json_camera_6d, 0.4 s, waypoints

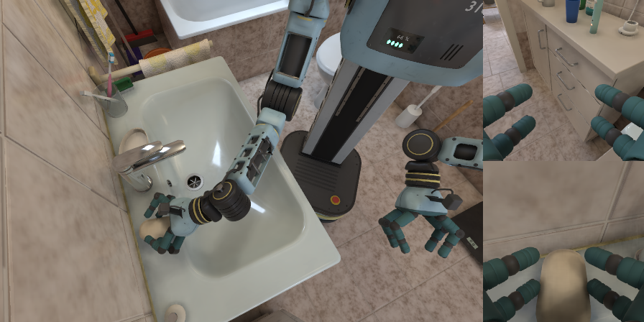R -216 159 581, -88 35 33, -19 -88 44, 39, tips 19 -29 115, 19 26 114, -19 31 115, -19 -31 115. L 367 188 510, -10 99 -4, -99 -10 4, 57, tips 19 37 119, 19 -37 119, -19 -37 119, -19 37 119. Camera 651, 1 -45 -89
{"right": {"position": [-0.216, 0.159, 0.581], "rotation": [-0.442, -0.321, -0.838, -0.190, -0.879, 0.437], "gripper": 0.039, "thumb": [0.019, -0.029, 0.115], "index": [0.019, 0.026, 0.114], "middle": [-0.019, 0.031, 0.115], "ring": [-0.019, -0.031, 0.115]}, "left": {"position": [0.367, 0.188, 0.510], "rotation": [-0.031, -0.048, -0.998, -0.995, -0.097, 0.035], "gripper": 0.057, "thumb": [0.019, 0.037, 0.119], "index": [0.019, -0.037, 0.119], "middle": [-0.019, -0.037, 0.119], "ring": [-0.019, 0.037, 0.119]}}

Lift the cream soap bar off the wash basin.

{"right": {"position": [-0.077, 0.181, 0.570], "rotation": [-0.351, -0.154, -0.924, -0.610, -0.711, 0.350], "gripper": 0.039, "thumb": [0.019, -0.029, 0.115], "index": [0.019, 0.026, 0.114], "middle": [-0.019, 0.026, 0.114], "ring": [-0.019, -0.025, 0.114]}, "left": {"position": [0.367, 0.188, 0.510], "rotation": [-0.031, -0.048, -0.998, -0.995, -0.097, 0.035], "gripper": 0.057, "thumb": [0.019, 0.037, 0.119], "index": [0.019, -0.037, 0.120], "middle": [-0.019, -0.037, 0.120], "ring": [-0.019, 0.037, 0.120]}}
